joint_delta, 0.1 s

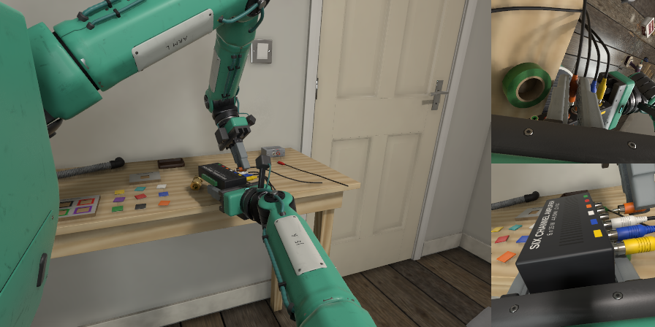R joints 55 -17 -81 66 -52 27 -77, 420 446 47, -25 97 -7, 97 25 -1, 60. L joints 120 8 125 99 69 88 105, 488 492 80, 13 -60 -79, 21 -76 61, 10. Torso joints 519. Camera 246 -203 324, 32 90 -31, 94 -33 0

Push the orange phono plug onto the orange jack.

R499500501501500500498490 L500500500500500500500491
